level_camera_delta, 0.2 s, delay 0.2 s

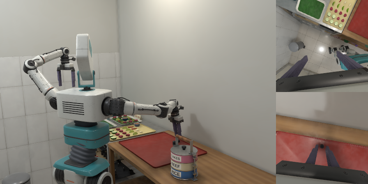R 289 686 1987, 15 98 9, 51 0 -86, 33. L -560 283 2067, 0 100 0, 87 0 -49, 128. Base. Camera 1568, -1 17 99, 100 3 0

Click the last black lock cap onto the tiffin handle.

R500536501500500500500 L500500500 B500500500
